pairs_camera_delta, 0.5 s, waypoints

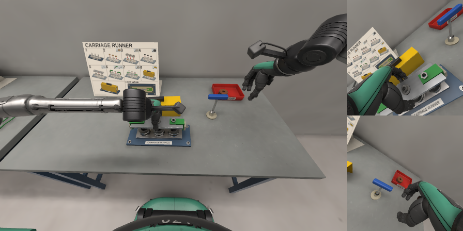R 278 -86 425, 0 65 76, 17 -75 64, 39, tips 15 19 125, 24 74 125, 6 74 125, -10 40 66, -21 39 59. L -67 23 477, 2 64 77, -2 77 -64, 52, tips 15 -11 124, 24 -78 125, 6 -79 125, -10 -43 56, -22 -42 51. Base. Camera 1287, 0 -65 -76

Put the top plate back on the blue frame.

R: position x=+0 y=+0 z=+0 grip=+1 thumb thumb_x=+0 thumb_y=+0 thumb_z=+0 middle middle_x=+0 middle_y=+0 middle_z=+0 ring ring_x=+0 ring_y=+0 ring_z=-1 little little_x=+0 little_y=+0 little_z=+0 | L: position x=+0 y=+7 z=+8 grip=-15 thumb thumb_x=+2 thumb_y=-30 thumb_z=-6 index index_x=-1 index_y=+16 index_z=-3 middle middle_x=+0 middle_y=+14 middle_z=-4 ring ring_x=+0 ring_y=+0 ring_z=+0 little little_x=+0 little_y=+0 little_z=+0 | base forward=+0 left=+0 turn_left=+0.0
